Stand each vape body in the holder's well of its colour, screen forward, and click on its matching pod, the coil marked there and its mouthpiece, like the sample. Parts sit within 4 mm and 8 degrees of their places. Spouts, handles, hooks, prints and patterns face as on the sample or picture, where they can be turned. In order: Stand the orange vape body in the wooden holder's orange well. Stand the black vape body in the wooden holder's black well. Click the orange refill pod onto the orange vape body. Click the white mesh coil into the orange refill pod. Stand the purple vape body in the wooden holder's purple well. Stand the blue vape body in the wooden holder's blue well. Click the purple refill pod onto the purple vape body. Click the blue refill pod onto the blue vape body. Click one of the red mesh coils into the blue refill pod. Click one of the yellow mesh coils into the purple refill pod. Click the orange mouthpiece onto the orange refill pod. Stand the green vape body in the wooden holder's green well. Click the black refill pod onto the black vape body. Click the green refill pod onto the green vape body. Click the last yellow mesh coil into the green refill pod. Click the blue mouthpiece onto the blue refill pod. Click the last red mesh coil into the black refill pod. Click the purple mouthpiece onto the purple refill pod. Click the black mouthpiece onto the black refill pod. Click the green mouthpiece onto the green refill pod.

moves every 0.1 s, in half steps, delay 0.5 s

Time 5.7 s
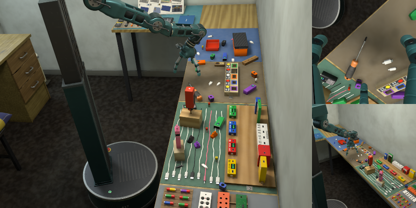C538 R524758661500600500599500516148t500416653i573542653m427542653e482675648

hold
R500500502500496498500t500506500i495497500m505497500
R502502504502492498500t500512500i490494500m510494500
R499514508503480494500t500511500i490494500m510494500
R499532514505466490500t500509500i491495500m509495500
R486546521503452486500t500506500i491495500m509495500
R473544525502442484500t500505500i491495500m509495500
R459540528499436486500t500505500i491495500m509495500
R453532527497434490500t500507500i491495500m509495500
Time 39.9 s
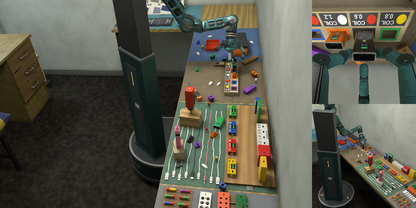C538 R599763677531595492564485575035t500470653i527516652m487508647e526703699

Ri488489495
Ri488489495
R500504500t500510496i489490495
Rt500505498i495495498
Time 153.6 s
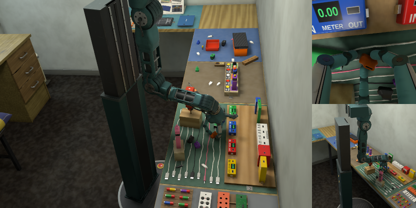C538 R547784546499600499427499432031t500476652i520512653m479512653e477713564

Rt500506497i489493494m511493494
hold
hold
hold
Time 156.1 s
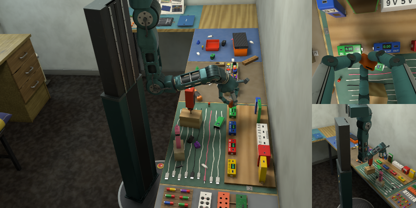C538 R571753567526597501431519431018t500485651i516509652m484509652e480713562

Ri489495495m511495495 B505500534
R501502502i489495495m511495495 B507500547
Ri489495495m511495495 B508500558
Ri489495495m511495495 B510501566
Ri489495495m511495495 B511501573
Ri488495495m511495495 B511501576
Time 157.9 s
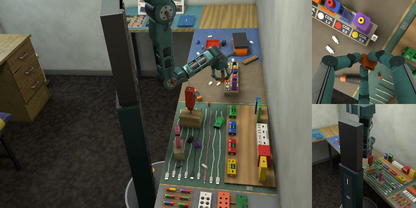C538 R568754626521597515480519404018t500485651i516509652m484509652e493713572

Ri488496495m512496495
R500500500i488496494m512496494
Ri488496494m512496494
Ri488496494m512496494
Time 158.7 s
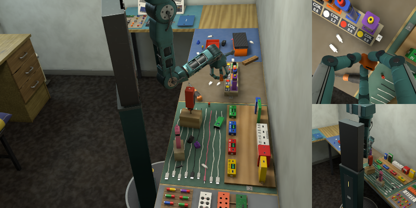C538 R567753628521597515482519404018t500485651i516509652m484509652e494713572

R512494523498500504500i488496495m512496495
R524488544496500506500i488496495m512496495
R537482563491502509500i488496494m512496494
R547478582489502513500i488496494m512496494
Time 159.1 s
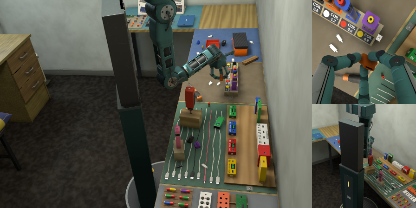C538 R566753628521597515482519403018t500485651i516509652m484509652e494713572

R556478593489500513500i488496494m512496494
R562480596489500515500i488496495m512496495
R564484592491500515500t500503498i488496494m512496495
R565492580493498513500i488496494m512496495
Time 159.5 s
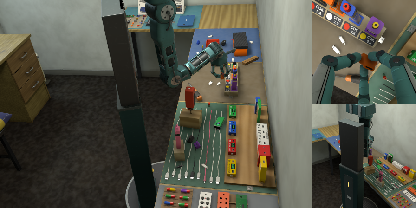C538 R569752633519597513482517403018t500485651i516509652m484509652e499712575

R559502561493498509500i488496495m512496495
R543510540495498508500i488496495m512496495
R524512520t500503499i488496495m512496495
R511510507i488496495m512496495
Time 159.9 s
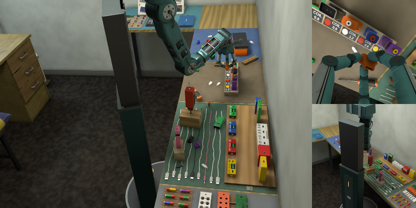C538 R580748651509600505480506402018t500485651i516509652m484509652e520706592

Ri488496495m512496495
Ri488496495m512496495
Ri488496495m512496495
R500502500498500500500i487496495m512496495
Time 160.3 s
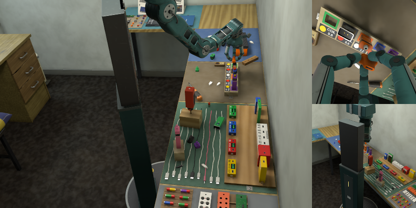C538 R591748664500600499481499402018t500485650i516509652m484509652e536693606

R498510500494500499500i487496494m512496495
R498518500492498499500i487496494m512496495
R498530498i487496494m512496495
R500534500496500500500i488496494m512496494
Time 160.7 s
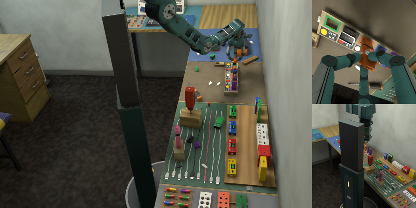C538 R593749665500600499481499402018t500485651i516509652m484509652e538691607

R500530500i488496494m512496494
R500522500i488496494m512496494
R498522498i488496494m512496495
R500522500i488496494m512496495
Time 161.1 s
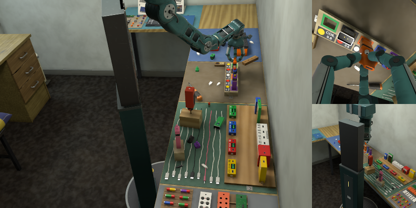C538 R593751665500600496481496402018t500485651i515509652m484509652e538690608

R500514500i488496495m512496495
Ri488497495m512496495
Ri488497495m512496495
Ri488497495m512496495
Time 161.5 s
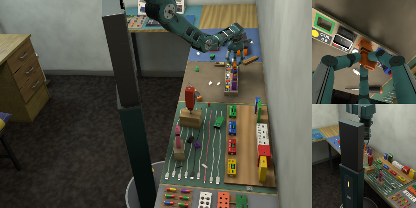C538 R593758665500600494481494402018t500485651i515509652m484509652e539689610

Rt500505498i484495493m515495493
R498508498t500513493i475490485m524489486
R498510498t500519489i469486478m531486479
R498512498500500502500i469486478m531485479
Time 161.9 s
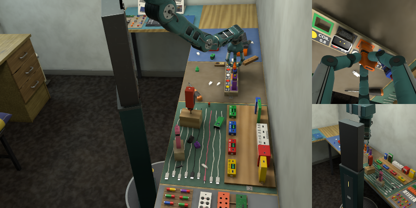C538 R593760665500600494481495402018t500485650i516509652m484509652e539688610

R498514498i469486478m531486479
R496518496t500517491i469486479m531486479
R496524496i469486479m531486479
R495530494500500502500i469486479m531486480
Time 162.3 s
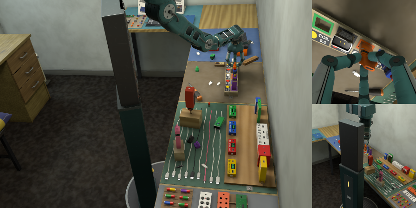C538 R593760665500600494481495402017t500486650i515509651m484509651e539689610

R495534494t500518489i471484480
R495540492
R493546491
hold
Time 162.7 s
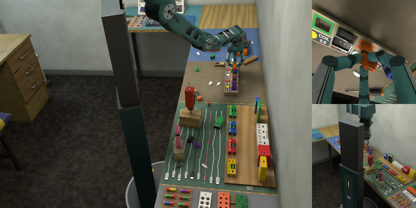C538 R593760665500600495481495402015t500487649i515508651m485509651e540688610

R493544489498498504500
hold
R493544489498500504500
hold
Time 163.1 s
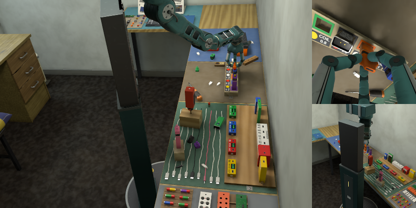C538 R593761665501600496481496402015t500488649i515508650m485509650e540687610

hold
hold
R496524496498500502500t500510495i483490491m517490491
R498506498t500501500i498499500m502499500
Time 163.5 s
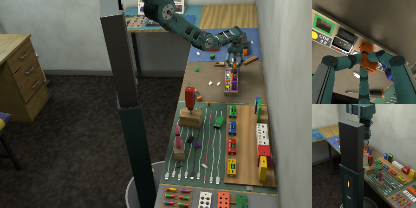C538 R593761665501600497481497402015t500488649i515508650m485509650e540687610

R500502500500500500500t500499500i501500500m499500500
hold
Rt500498499i501500499m499500499
Rt500498500i501501500m499501500
Rt500497500i502501500m498501500
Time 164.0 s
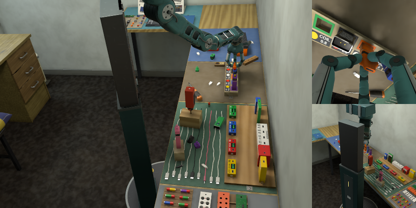C538 R593760665501600496481497402016t500487649i515509651m484509651e539689610

Ri502501500m498501500
hold
Rt500497501i502501500
R500494500t500490502i506504501m494503501
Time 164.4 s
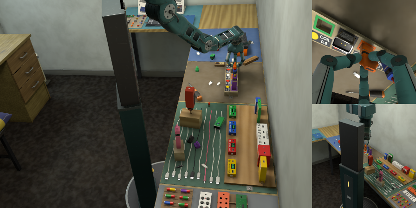C538 R593760665501600496481497402020t500485649i517510651m482510651e539690609

R498482500t500488503i508505502m492504502
R500464498t500490502i507504501
R502446498500498500500
R503442486500496500500t500497500i502501500m498501500
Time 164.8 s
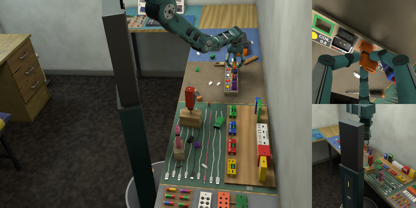C538 R593761665501600496481497402025t500482649i519511651m481511651e539690609

R503452466500496500500
R503464440498494500500t500499500
R505472416498490500500
R505476398498490498500
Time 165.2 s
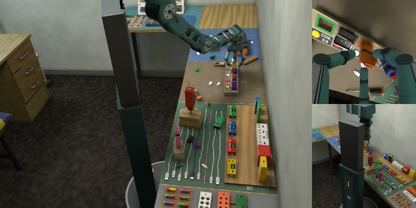C538 R593757665501600497481497402043t500471652i526515652m474515652e538690608

R505478388498490498500
R505478394496490500500
R504482408496490500500
R502486430
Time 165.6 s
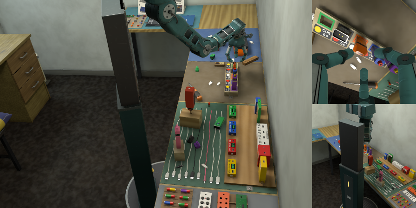C538 R593747659502600497484497401047t500468652i527516652m472516652e537694604

R502492454498496500500
R502496474
hold
hold
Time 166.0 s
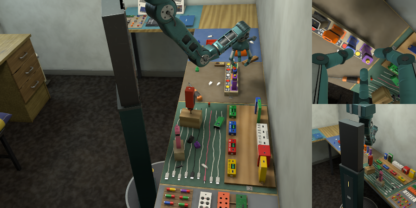C538 R594742637504600496491496400047t500468652i528516652m472516652e534700593

hold
B496500500
B484500500
B467500500
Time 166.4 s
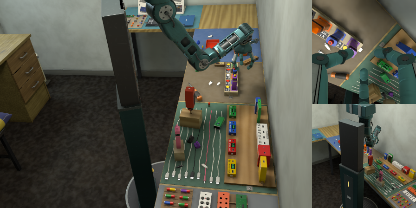C538 R595739626505600495495495400047t500468652i528516652m472516652e533701588

B454500500
B449500500
B452500500
B461500500
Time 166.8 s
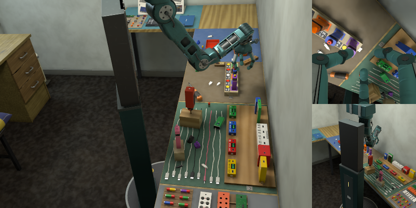C538 R594740626504600495495495400047t500468652i528516652m472516652e531701587

B478500500
B490500505
B490500519
B481499538
